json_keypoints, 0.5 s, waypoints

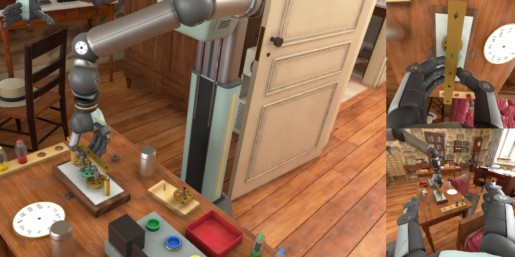R 536 -347 357, 41 91 -7, 91 -40 8, 126, tips 0 -75 145, 23 74 147, 0 74 147, -23 74 147. L 629 176 131, -1 -1 -100, 100 0 -1, 16, tips 0 18 144, 23 -17 146, 0 -17 146, -23 -17 146. Base. Camera 1090 978 791, -64 -57 -52, -71 70 10
{"right": {"points": [487.0, -456.2, 365.8, 469.4, -317.6, 351.3, 602.6, -376.3, 363.5], "thumb": [0.0, -75.3, 145.1], "index": [23.0, 73.6, 146.7], "middle": [0.0, 73.6, 146.7], "ring": [-23.0, 73.6, 146.7]}, "left": {"points": [629.5, 176.4, 250.9, 646.9, 175.7, 130.8, 610.4, 175.7, 131.1], "thumb": [0.0, 17.6, 144.1], "index": [23.0, -16.5, 146.2], "middle": [0.0, -16.6, 146.1], "ring": [-23.0, -16.8, 146.0]}, "base": [0.0, 0.0, 0.000]}

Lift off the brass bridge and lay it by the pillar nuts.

{"right": {"points": [487.0, -456.3, 365.8, 469.4, -317.7, 351.3, 602.6, -376.5, 363.5]}, "left": {"points": [604.5, 154.8, 258.2, 614.2, 153.8, 138.1, 592.2, 153.8, 138.3], "thumb": [0.0, -0.6, 136.0], "index": [23.0, -6.4, 142.5], "middle": [0.0, -6.5, 142.4], "ring": [-23.0, -8.0, 143.0]}, "base": [0.2, -0.2, 0.000]}
